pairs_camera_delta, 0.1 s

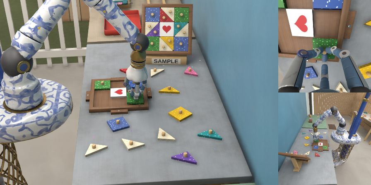R -16 9 1764, -7 79 61, 90 31 -30, 7, tips 0 -12 146, 10 6 146, -11 6 146. Base. Camera 991, -2 -85 -53

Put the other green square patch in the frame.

position x=+3 y=+3 z=-1 rotation rx=-0.5 ry=+0.1 rz=-0.1 grip=+3 thumb thumb_x=+0 thumb_y=+20 thumb_z=-12 index index_x=-23 index_y=-15 index_z=-18 middle middle_x=+24 middle_y=-15 middle_z=-18 | base forward=+0 left=+0 turn_left=+0.0
